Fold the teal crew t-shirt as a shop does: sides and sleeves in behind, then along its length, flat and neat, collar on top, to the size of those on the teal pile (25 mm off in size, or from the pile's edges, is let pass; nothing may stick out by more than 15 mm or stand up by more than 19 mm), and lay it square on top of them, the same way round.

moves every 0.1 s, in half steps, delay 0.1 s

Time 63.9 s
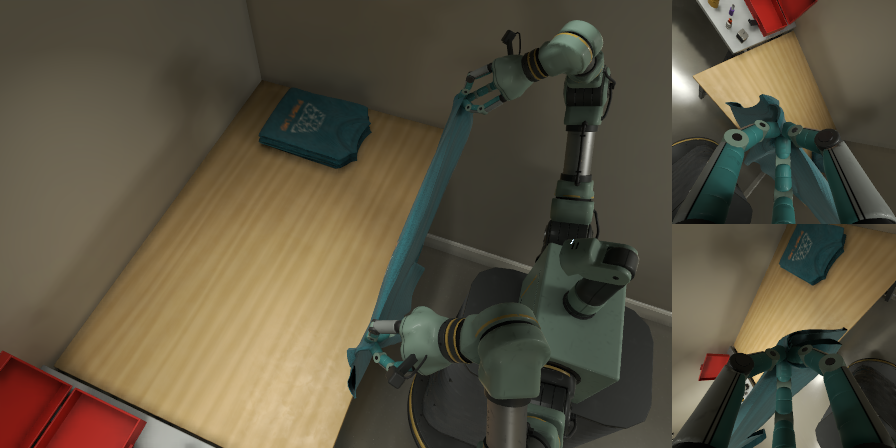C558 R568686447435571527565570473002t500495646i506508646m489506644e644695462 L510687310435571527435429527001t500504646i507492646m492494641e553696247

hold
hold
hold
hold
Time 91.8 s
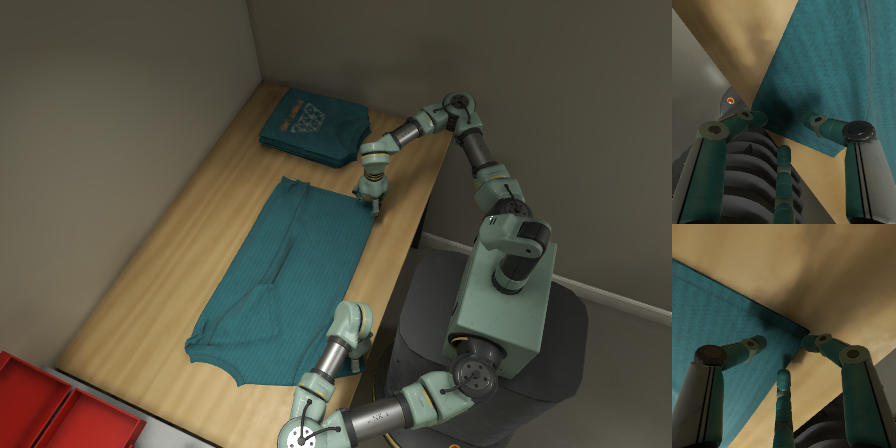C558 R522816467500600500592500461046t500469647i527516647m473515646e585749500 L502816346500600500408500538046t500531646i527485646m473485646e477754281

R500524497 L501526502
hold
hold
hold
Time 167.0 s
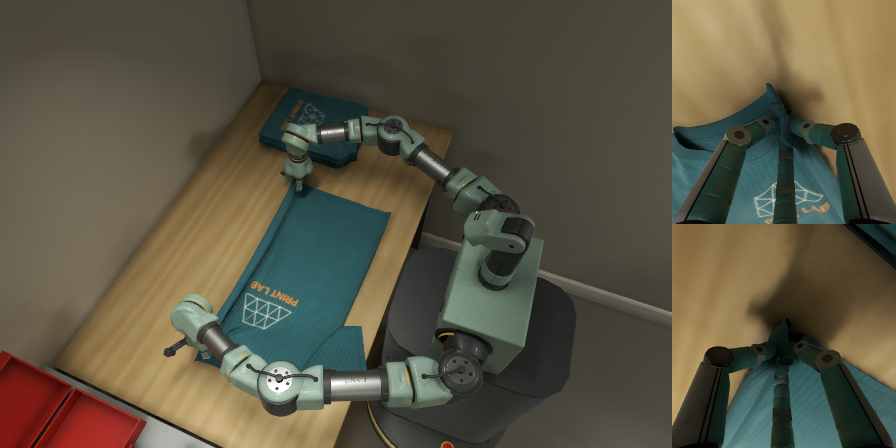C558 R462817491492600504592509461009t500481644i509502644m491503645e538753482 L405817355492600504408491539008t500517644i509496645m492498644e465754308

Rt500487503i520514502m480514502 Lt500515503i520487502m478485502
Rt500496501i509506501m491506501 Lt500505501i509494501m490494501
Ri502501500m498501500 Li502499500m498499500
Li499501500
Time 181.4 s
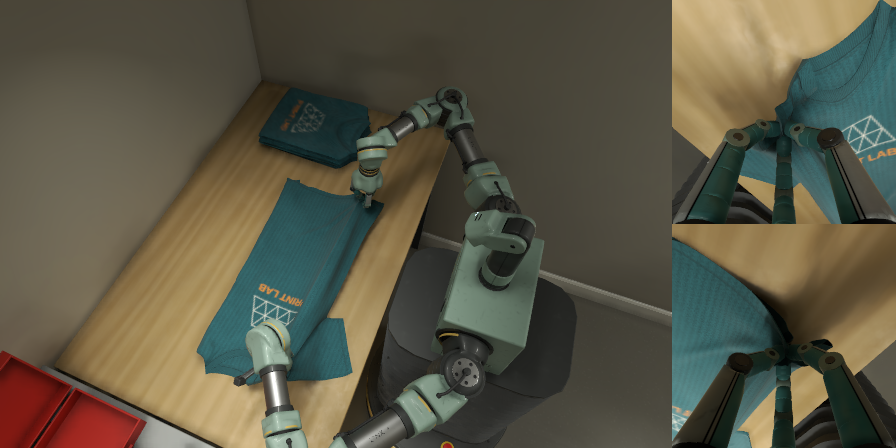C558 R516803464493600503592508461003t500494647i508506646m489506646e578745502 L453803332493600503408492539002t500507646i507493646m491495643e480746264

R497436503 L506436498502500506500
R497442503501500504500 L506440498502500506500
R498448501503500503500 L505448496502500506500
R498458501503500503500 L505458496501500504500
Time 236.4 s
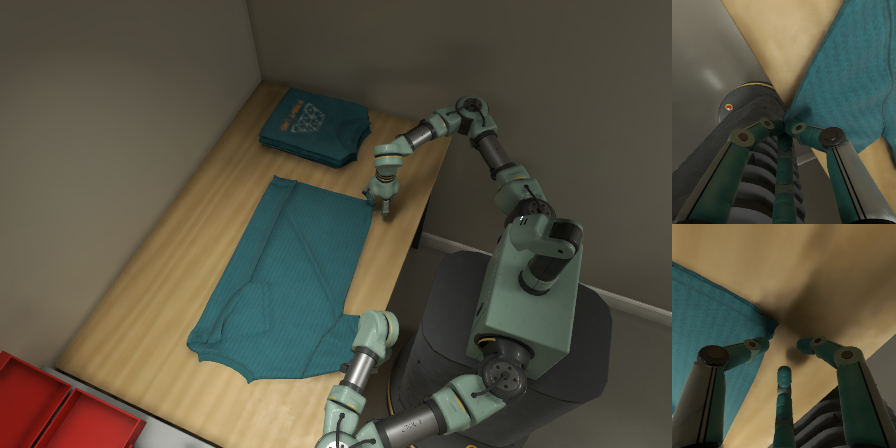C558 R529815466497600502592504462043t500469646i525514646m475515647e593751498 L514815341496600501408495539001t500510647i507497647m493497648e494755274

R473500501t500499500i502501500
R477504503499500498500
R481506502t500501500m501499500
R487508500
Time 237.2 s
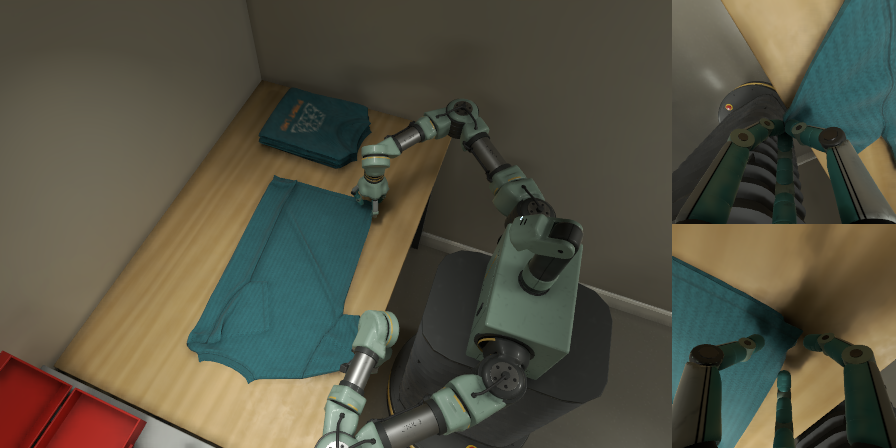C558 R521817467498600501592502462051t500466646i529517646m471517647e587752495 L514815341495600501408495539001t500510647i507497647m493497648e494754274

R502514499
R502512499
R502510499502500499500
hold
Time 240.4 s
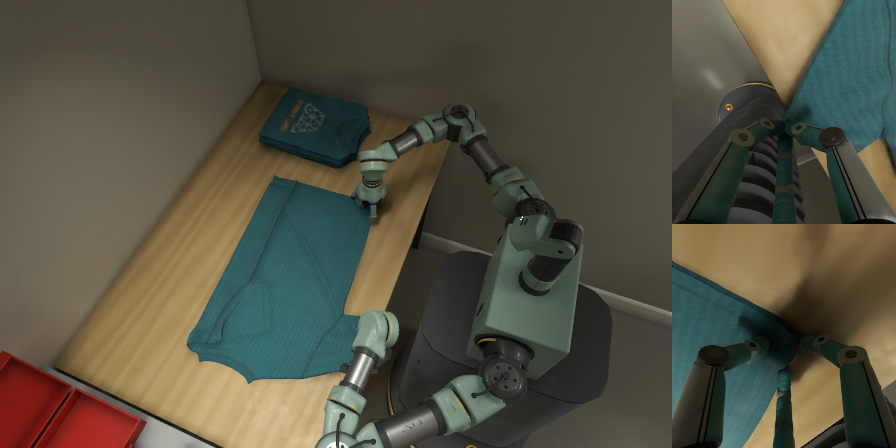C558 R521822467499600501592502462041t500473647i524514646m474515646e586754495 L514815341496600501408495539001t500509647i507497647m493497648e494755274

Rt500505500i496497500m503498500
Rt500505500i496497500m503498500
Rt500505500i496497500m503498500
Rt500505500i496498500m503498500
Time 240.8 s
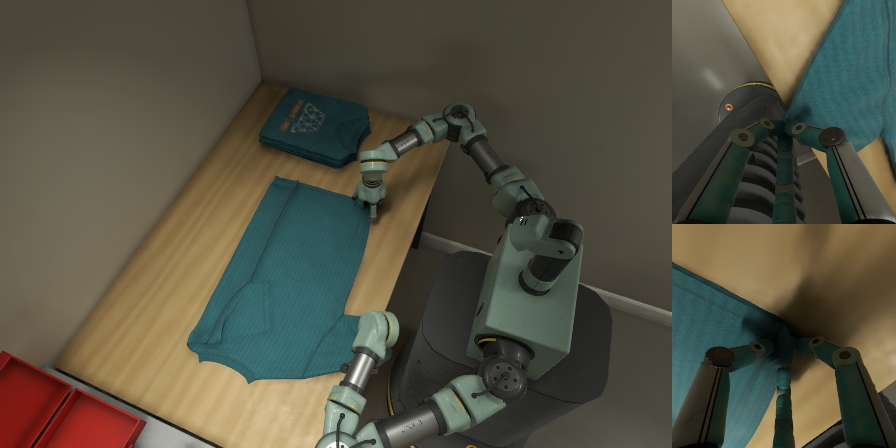C558 R521822467498600501592502462031t500478646i520511647m477513646e586754495 L514815341495600501408495539001t500509647i507497647m493497648e494755274

Rt500504500i496498500m503498500
Rt500504500i496498500m503498500
Rt500504500i496497500m504499500
Rt500504500i496497500m504499500
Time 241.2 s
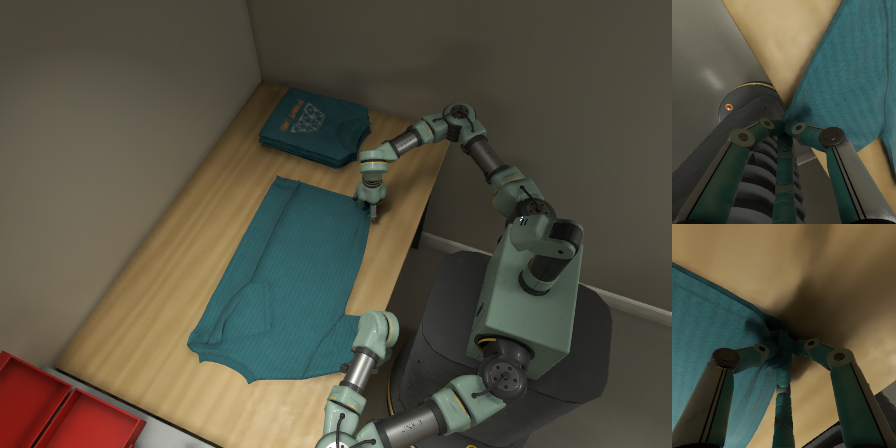C558 R521822467499600501592502462022t500483646i515509647m479511646e586754495 L514815341496600501408495539001t500509647i507497647m493497648e494755274

Rt500504500i495497500m504499500
Rt500504501i495497500m504498501
Rt500504500i495497499m504498500
Rt500505500i495497500m505498500
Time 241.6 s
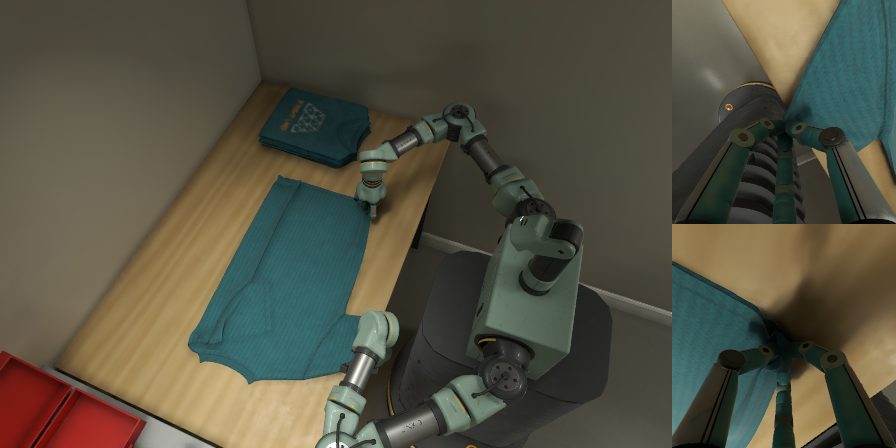C558 R521822467498600501592502462014t500487647i511506647m482510647e585754495 L514815341496600501408495539001t500509647i507497647m493497648e494755274

R504504502t500500499i495497500m505497500
Ri494496499m505497499
Ri493496498m506497499
R503504500t500508497i490494494m510496496
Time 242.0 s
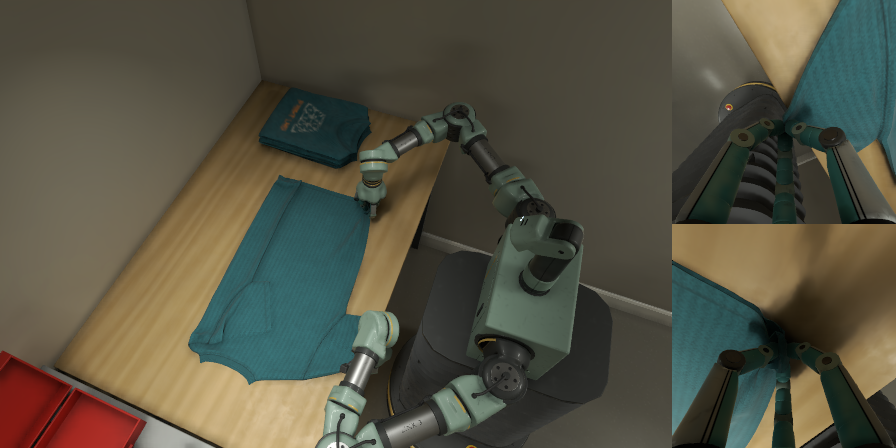C558 R521822467499600501592501462011t500487647i508505648m484508647e586754495 L514815341495600501408495539001t500509647i507497647m493497648e494755274

Rt500519491i477487483m522489486
Rt500528483i467481469m532483474
Rt500529480i465479465m533483472
Rt500527481i466478467m531484474
R504504499
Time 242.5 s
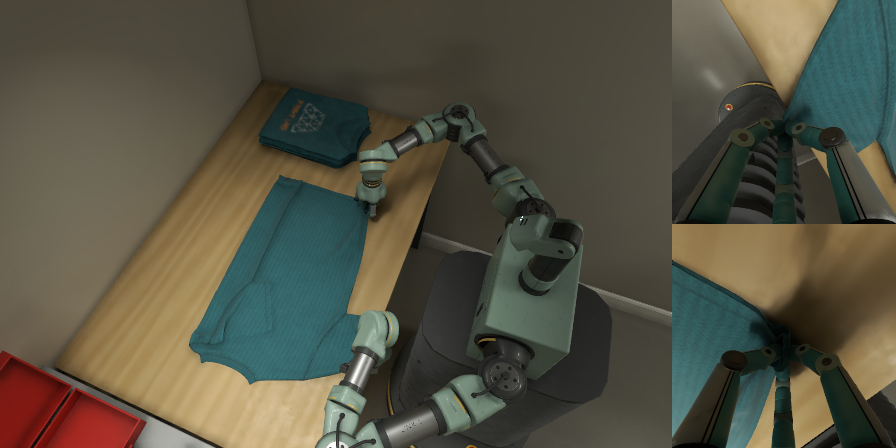C558 R521822467499600501592501462004t500490646i506506647m489505645e585754495 L514815341496600501408495539001t500509647i507497647m493497648e494755274

hold
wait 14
R504496499500500500500
R506492498
R509488498
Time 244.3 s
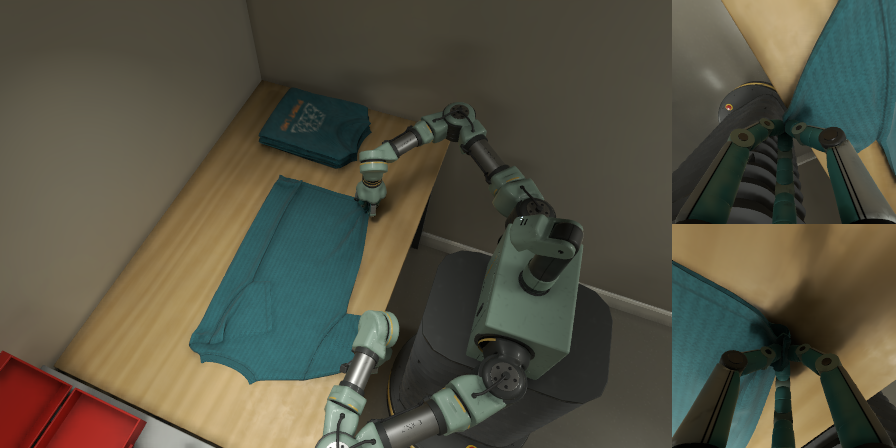C558 R521822467499600501592502462003t500490646i506506647m490504644e585754495 L514815341496600501408495539001t500509647i507497647m493497648e494755274

R510484497500502503500
R512478496
R513478494
R516478492501500502500
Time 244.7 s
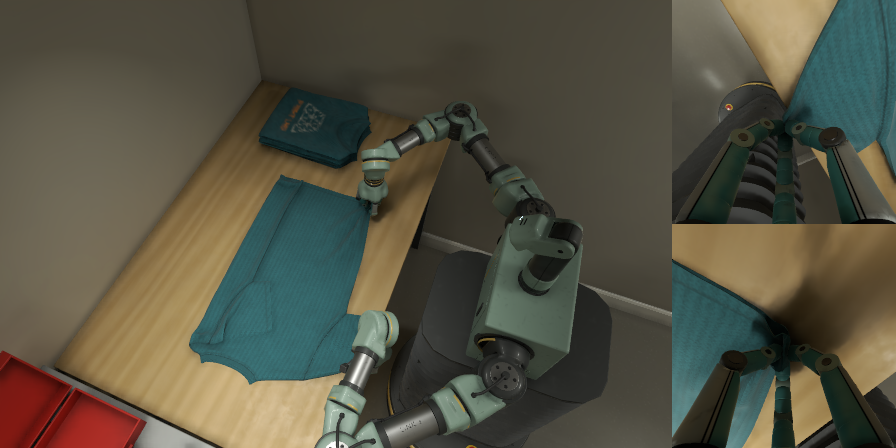C558 R522820467498600501592502461003t500490646i506506647m490504644e587753496 L514815341496600501408495539001t500509647i507497647m493497648e494755274

R521482491501500502500
R521484491
R524486491500502503500
R521490491
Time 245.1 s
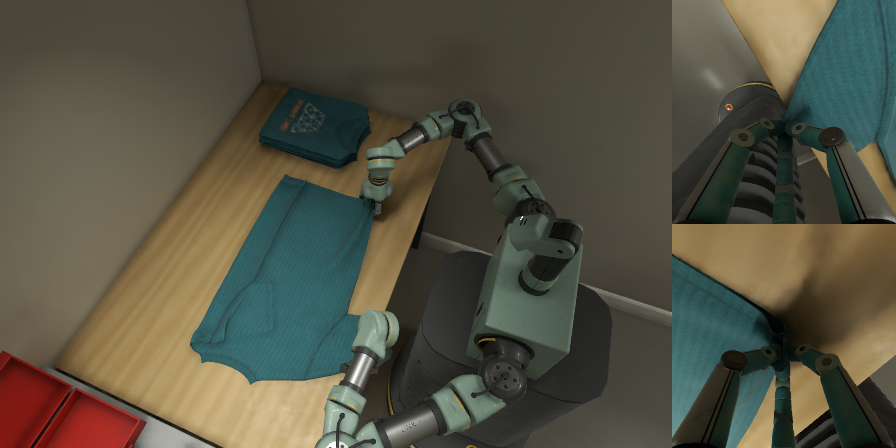C558 R525817466497600502592504461003t500490646i506506647m490504644e589752496 L514815341496600501408495539001t500509647i507497647m493497648e494754274

R519492492
hold
R507496497
hold
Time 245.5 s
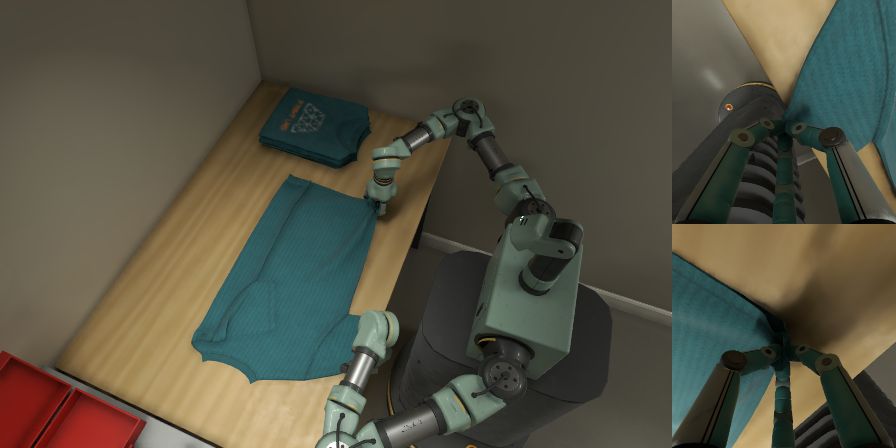C558 R528816464496600501592504460003t500490646i506506647m490504644e592752497 L514815341496600501408495539001t500509647i507497647m493497648e494754274

hold
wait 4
L498488501
R502496499499500498500 L497476503
R500496500498500494500 L491462505
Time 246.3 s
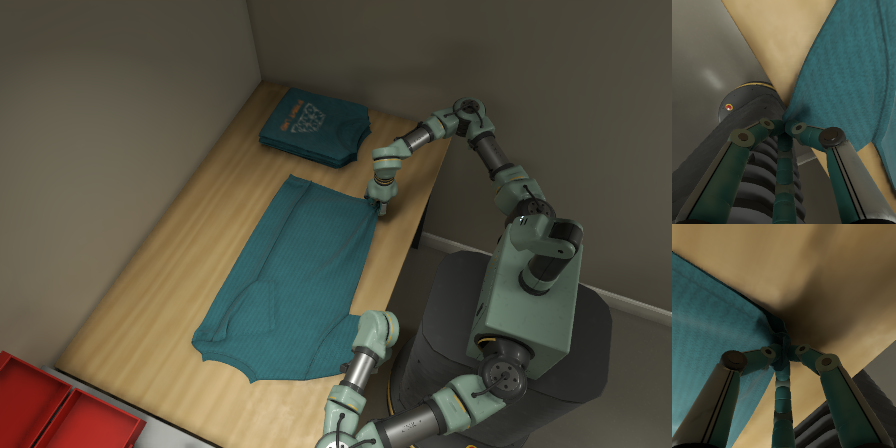C558 R528816464496600501592504460003t500490646i506506647m490504644e592752497 L514815341496600501408495539001t500509647i507497647m493497648e494754274

R500494500497500493500 L488456504
R500496500497500493500 L482448507499500498500
R500496500497500493500 L479446509
R500496500497500490500 L473442511500500497500
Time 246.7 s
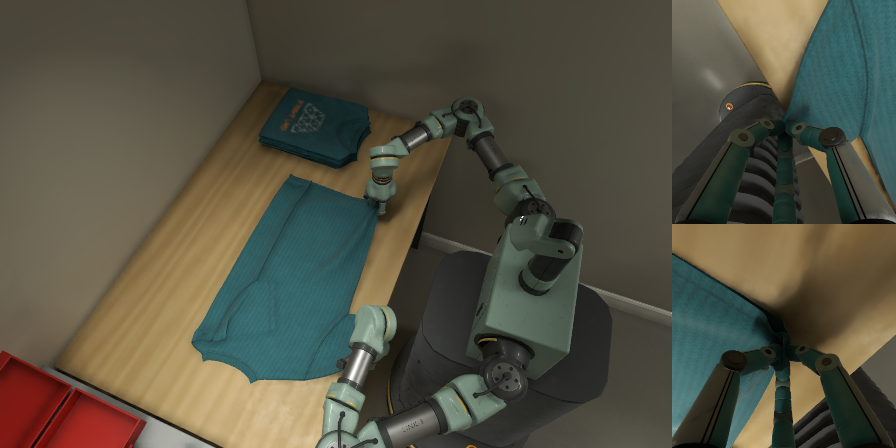C558 R528816464500600500592500460003t500490646i506506647m490504644e591751497 L512808342496600501408496539001t500509647i507497647m493497648e494750274

R500494500497500490500 L469442512
R500494500496500488500 L464442513500500497500
R502494499496500488500 L461442516
R500496500496498488500 L458444518499500498500
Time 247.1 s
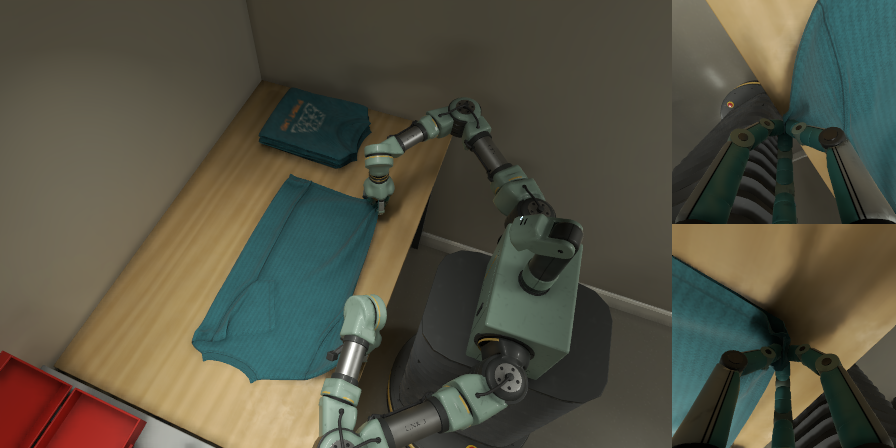C558 R528815464506600497592494460003t500490646i506506647m490504644e588751496 L506799344497600501408497539001t500509647i507497647m493497648e494744275

R500496500497498490500 L455446521
R500496500495500491500 L454452519499500498500
R500496500495500491500 L454456519
R502496499495500491500 L454462519
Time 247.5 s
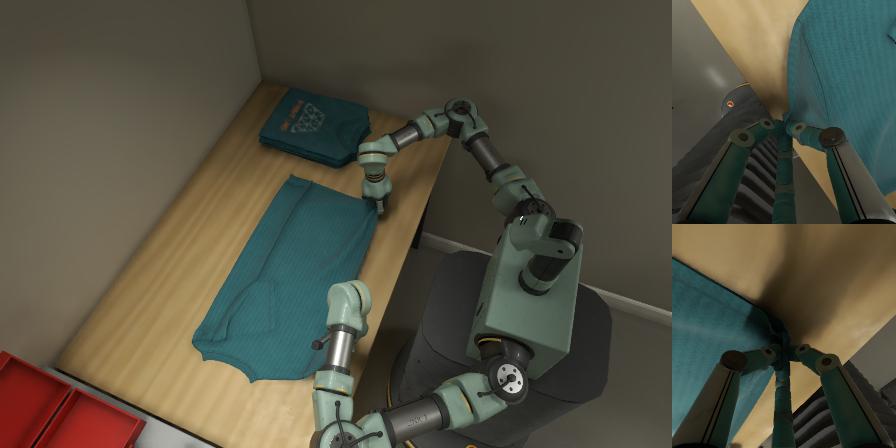C558 R528815465512599495591487461003t500490646i506506647m490504644e585750495 L499790348499600501408498539001t500509647i507497647m493497648e494739278

R502496499498500491500 L455466518500500500500
R502496499499500493500 L461472516
R500496500498500494500 L469476512500500500500
L481484508
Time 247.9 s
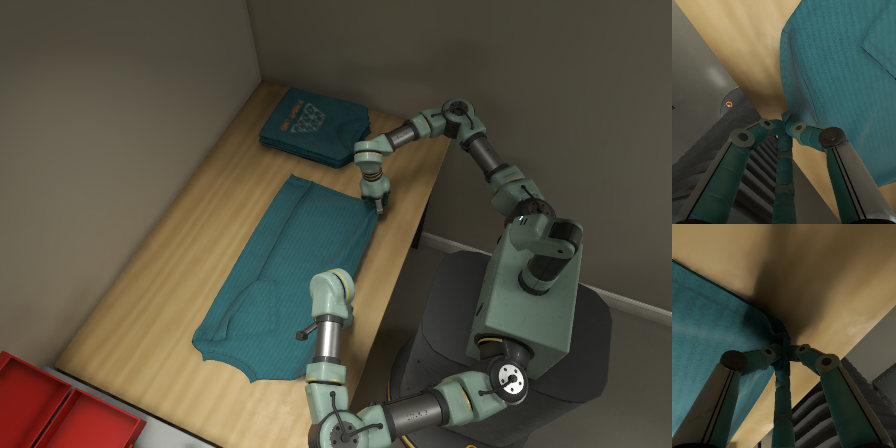C558 R528815465517598493590481462003t500490646i506506647m490504644e583750494 L491784351499600500408499539001t500509647i507497647m493497648e494735281

hold
hold
hold
hold
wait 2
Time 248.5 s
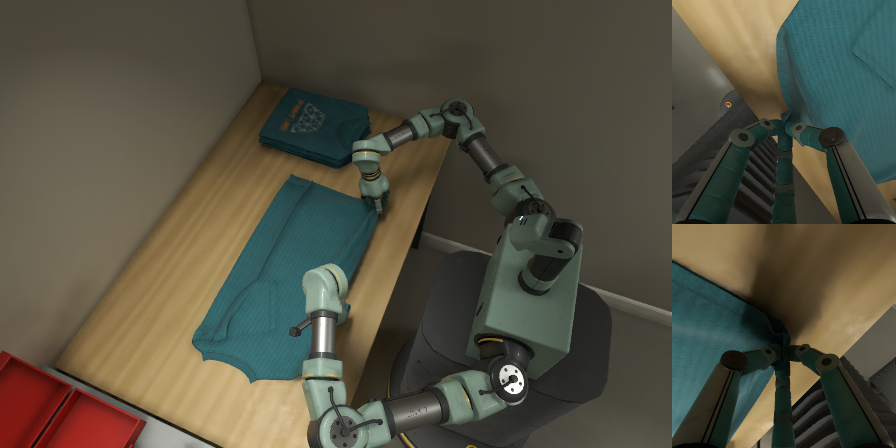C558 R528815465519598492590479462003t500490646i506506647m490504644e583749494 L488782352499600500408499539001t500509647i507497647m493497648e494733282

B501500500
B508500500
B519500500
B531500500
L491502502 B540500500
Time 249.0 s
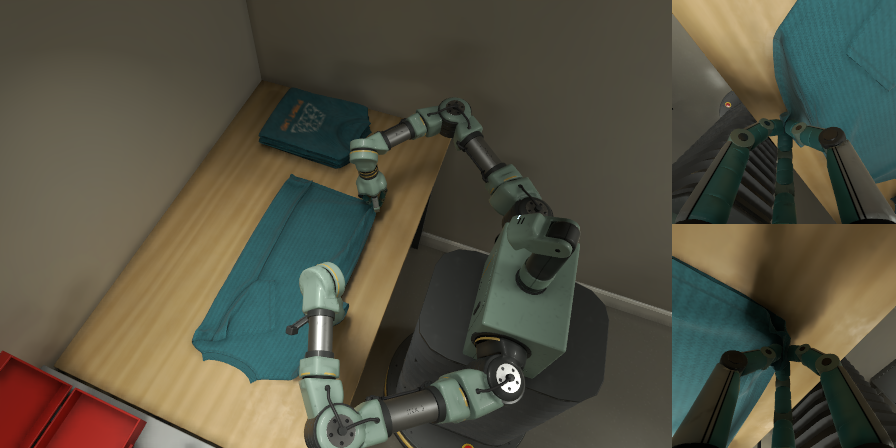C558 R524814466518598492590480462003t500490646i506506647m490504644e579749495 L484782353499600500408499539001t500509647i507497647m493497648e491733284

B544500500
B543500500
B536500500
B525500500
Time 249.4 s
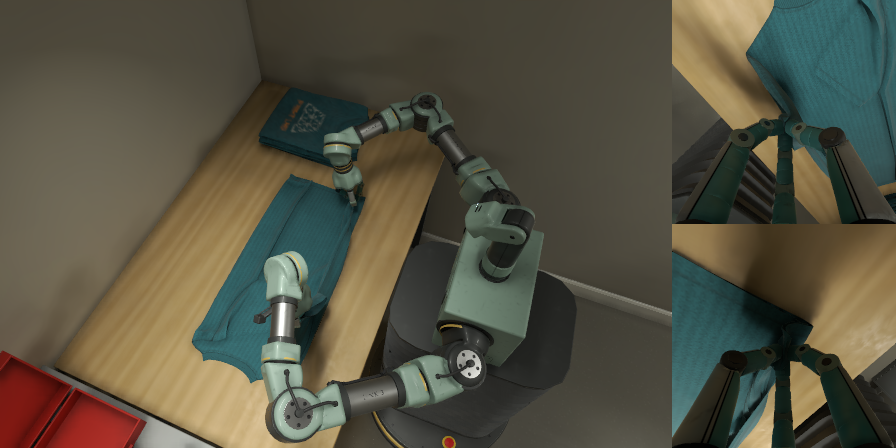C558 R506815474519598492590479462003t500490646i506506647m490504644e563750501 L466783361500600500408500539001t500509647i507497647m493497648e475733290

B512500500
hold
hold
hold
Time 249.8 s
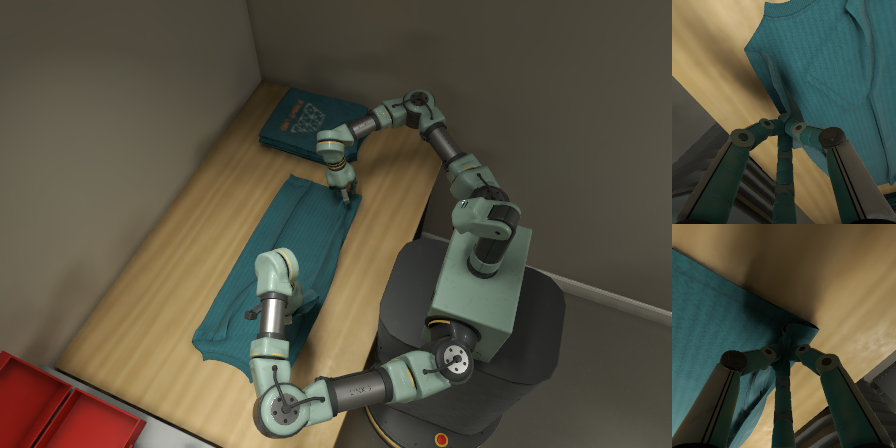C558 R503814475519598492590480462003t500490646i506506647m490504644e558749504 L463782362499600500408499539001t500509647i507497647m493497648e469733292

hold
hold
hold
hold
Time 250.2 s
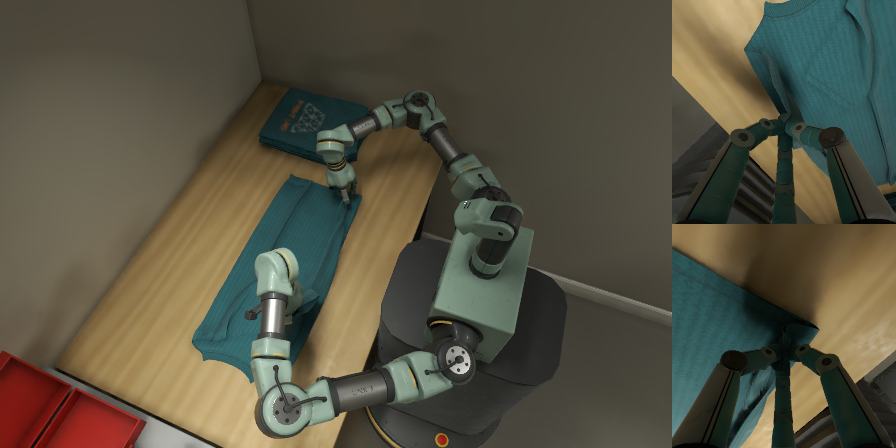C558 R502815475519598492590479462003t500490646i506506647m490504644e557749504 L462782362500600500408500539001t500509647i507497647m493497648e469733293

hold
hold
hold
hold
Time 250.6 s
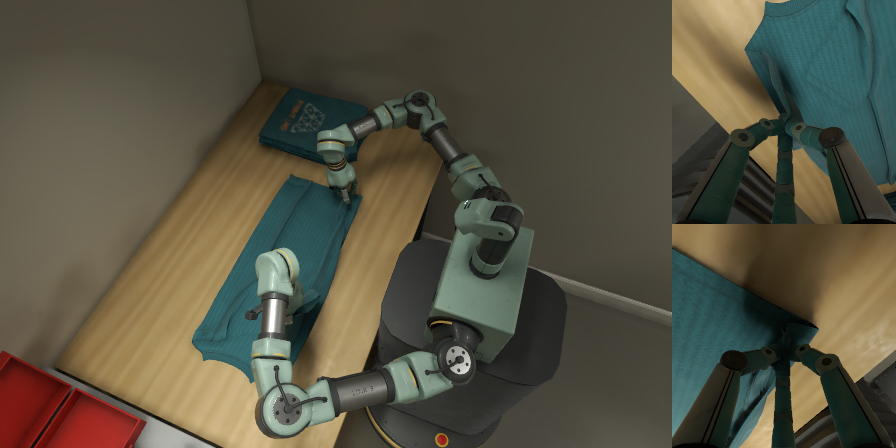C558 R502815475519598492590480462003t500490646i506506647m490504644e557749504 L463782362499600500408499539001t500509647i507497647m493497648e469733293

hold
R502498499 L502498499
hold
R502498499499500498500 L496500501
R502498499499500496500 L488504504499500498500
R502498499498500494500 L479510509499500496500
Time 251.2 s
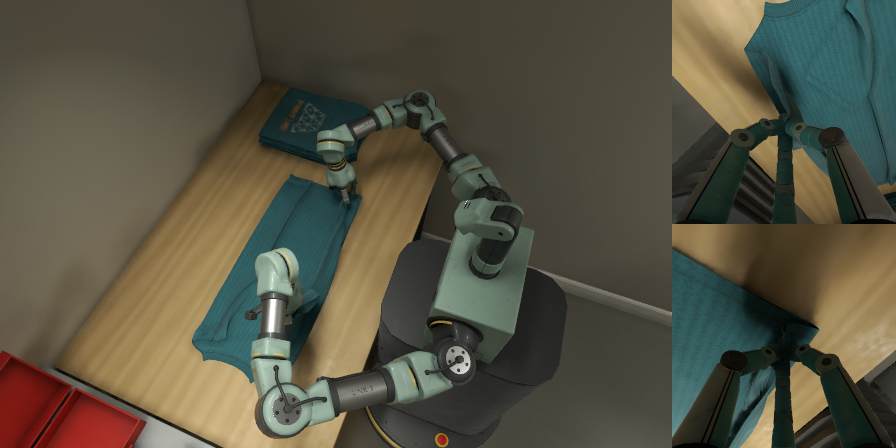C558 R502815475519598492590479462003t500490646i506506647m490504644e557749504 L462782362499600500408499539001t500509647i507497647m493497648e469733293

R502498499497500493500 L472514513498500494500
R500500500497500493500 L466518515498500494500
R500500500497500490500 L463520517498500494500
R502500499496500488500 L460524520498500494500
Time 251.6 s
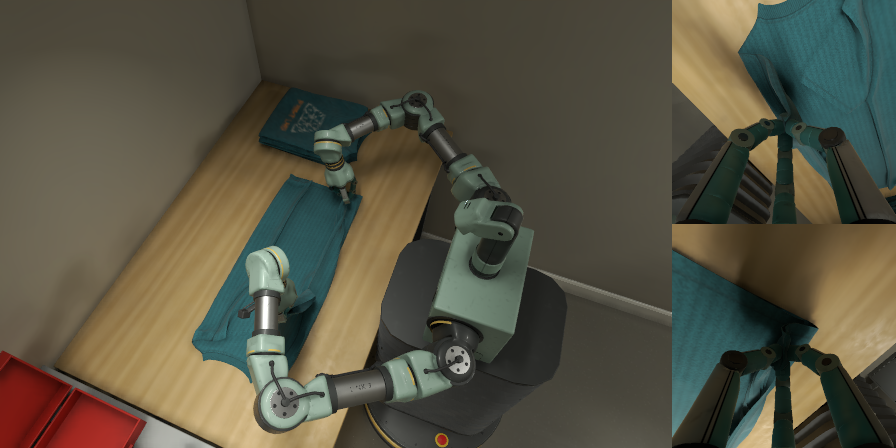C558 R502815475523597490589475462003t500490646i506506647m490504644e556749503 L458785364503600499408503539001t500509647i507497647m493497648e468734296

R500498497496500488500 L457526520498500494500
R500498497494500487500 L454530519497500493500
R500498500494500487500 L454532519497500493500
R500500500494500487500 L452536521497500493500
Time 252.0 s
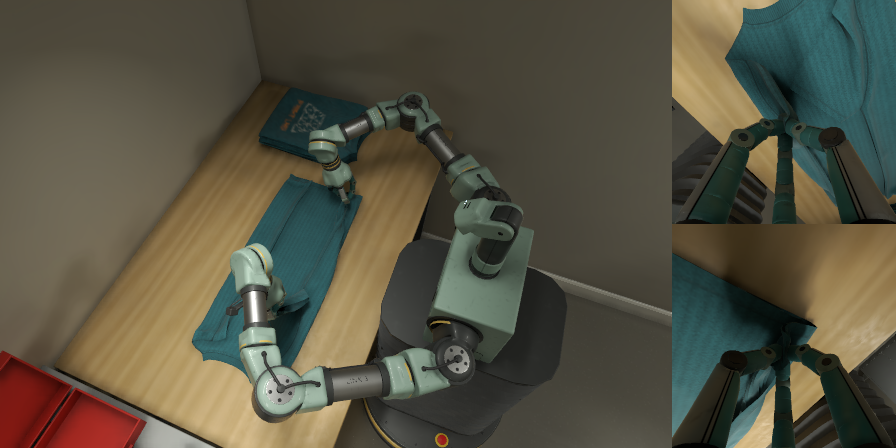C558 R502815475530595487587468463003t500490646i506506647m490504644e552749501 L450790368507600497408507539001t500509647i507497647m493497648e466736302

R500500500494500487500 L454538519497500493500
R502500499494500487500 L455540521497500493500
R502500499493500485500 L458540518497500493500
R502500499494500487500 L460542517497500493500
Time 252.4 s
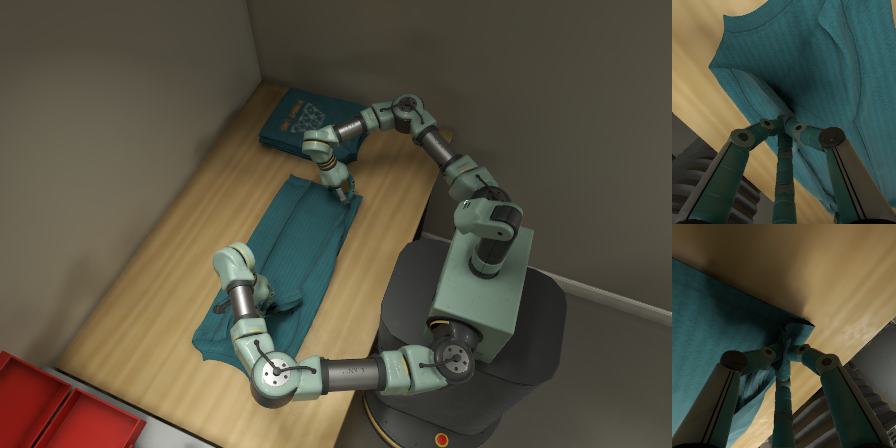C558 R502815475537591484584459465003t500491646i506506647m490504644e548749499 L442796372512599495409513539001t500509647i507497647m493497648e464739310

R500500497494500487500 L461542516497500493500
R500500497494500487500 L466542515497500493500
R500498500494500487500 L467540514498500494500
R502500499496500488500 L470538511498500494500
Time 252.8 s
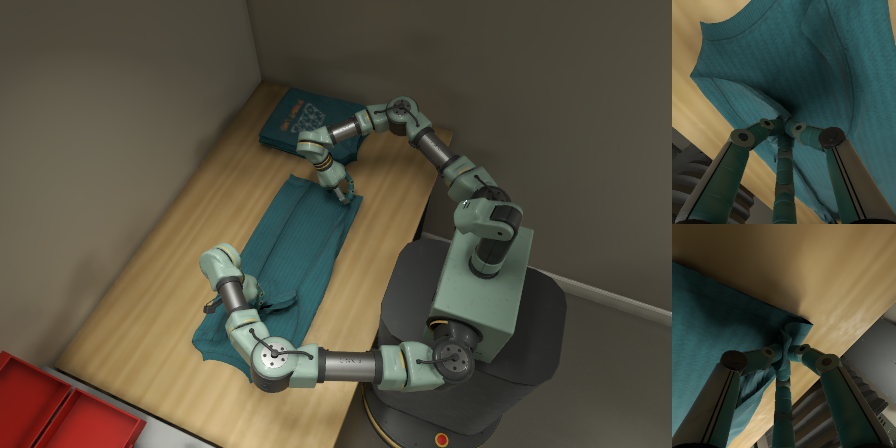C558 R502816475545587481581451466003t500491645i506506647m490504644e545749497 L435804375517598493410519538001t500509647i507497647m493497648e462743318

R502498499497500490500 L475534510496500495500
R502498499498500491500 L479530509497500497500
R502498499498500491500 L484526505497500497500
L488518504
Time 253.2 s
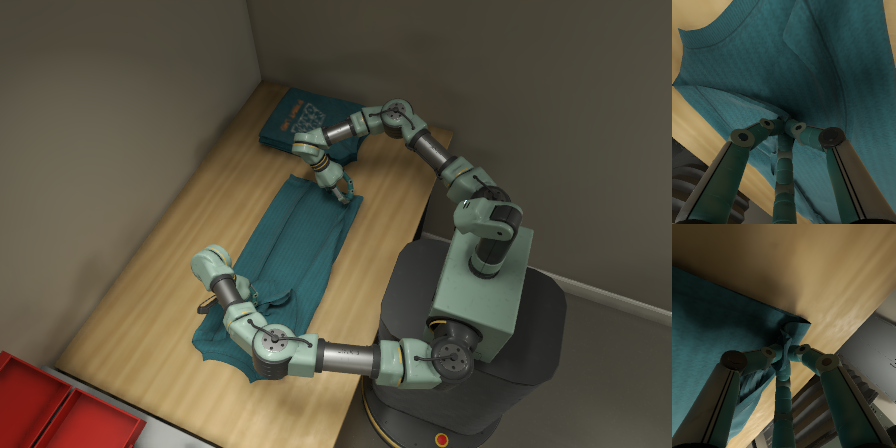C558 R502816475551584479577445468003t500491645i506506647m490505644e541749495 L430810377521597491410523538001t500509647i507497647m493497648e462747326

hold
hold
hold
hold
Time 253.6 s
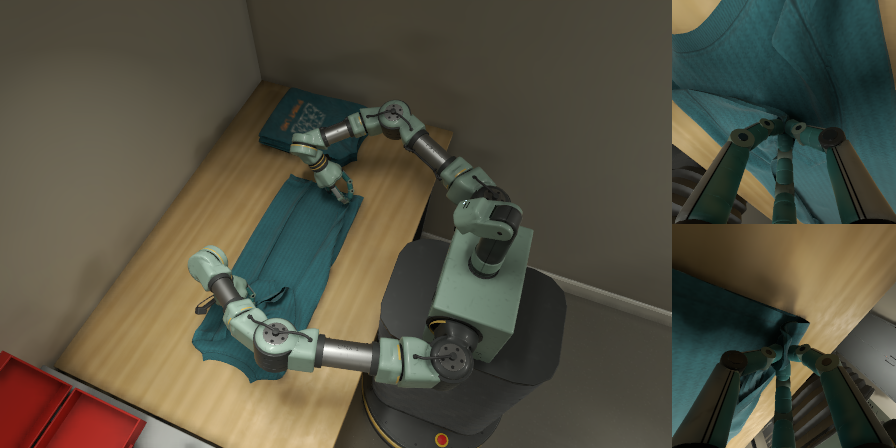C558 R502816475553582478576443468003t500491645i506506647m490505644e540749494 L429813378522597490411524538001t500509647i507497647m493497648e462749329

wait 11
R500498500499500498500 L497500500
R497498503497500497500 L491500502
R493500503496500495500 L484502505
R491500505498500494500 L481504508501500502500
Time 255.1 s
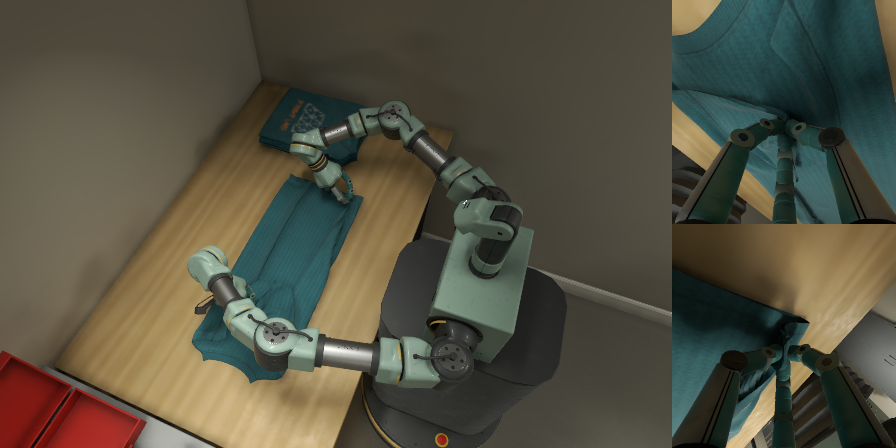C558 R502816475553582477575442468003t500491645i506506647m490505644e539749493 L428813378522597490411524538001t500509647i507497647m493497648e462749330

R491502508497500493500 L479506509
R491502508497500493500 L481508508
R491502508497500493500 L481508508501500504500
R491502505497500493500 L484510505
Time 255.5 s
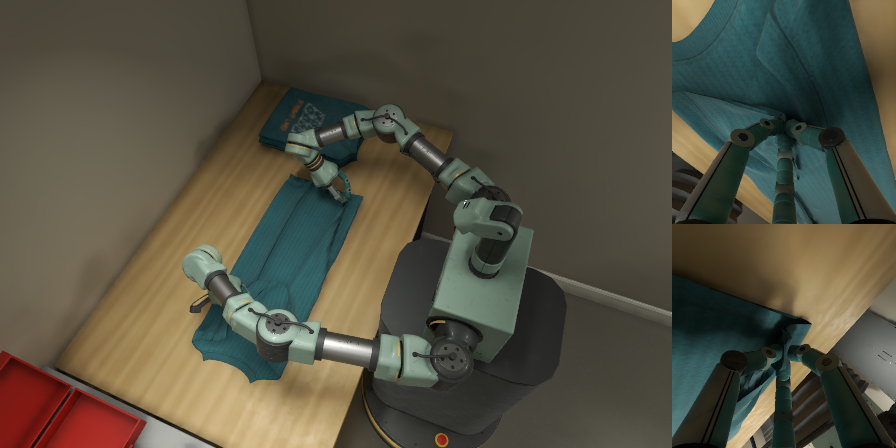C558 R500817477556579476573439469003t500491645i506506647m490505644e535750490 L424814380521597491411523538001t500509647i507497647m493497648e463751336

R493502503498500491500 L487510506
R494504502498500494500 L490512503501500502500
R497504503498500494500 L494510502
R498502501 L497508500501500502500
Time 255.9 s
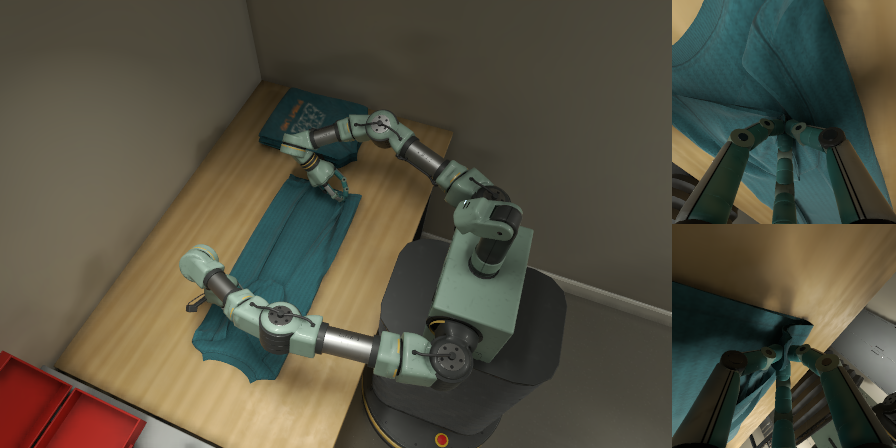C558 R498817478560576474570435471003t500491645i506506647m490505644e531751486 L421817381520598491410522538001t500509647i507497647m493497648e464753341

R502500499499500496500
hold
hold
hold
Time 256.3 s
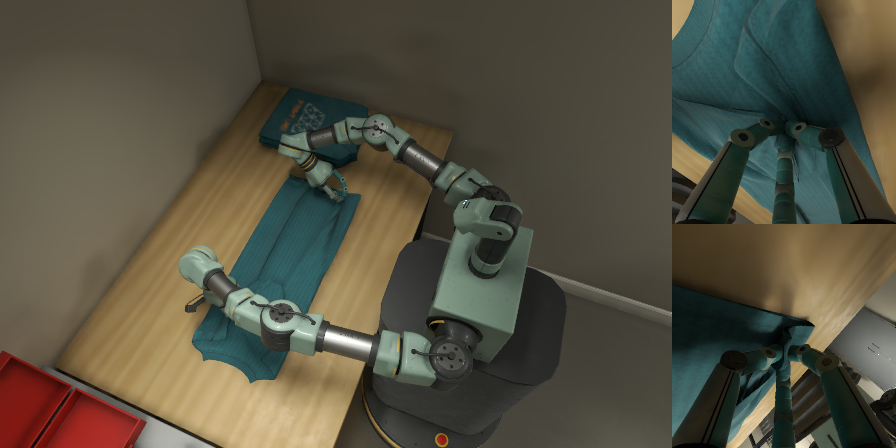C558 R498818478562574473568433471003t500491645i506506647m490505644e529752484 L419818381520598492410521538001t500509647i507497647m493497648e464754342

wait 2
R505498496
L507498497
R506498498
R506498498
hold
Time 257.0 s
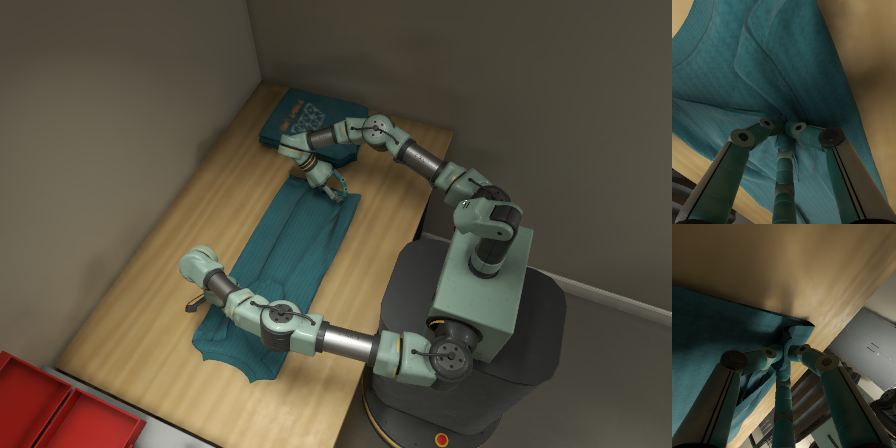C558 R498818478562574473568433471003t500491645i506506647m490505644e529752484 L420818381520598492410521538001t500509647i507497647m493497648e464754342

hold
Ri466478466
Rt500523485i470480471m527486478 Lt500474482i467518470m534518469
Rt500509493i485489486m514493490 L506498495t500488491i482509485m518509485
Rt500493500i506500497m497503500 Lt500505498i503498496m498497496
Rt500487502i513505500m491507503 Lt500511500i510493499m490492499
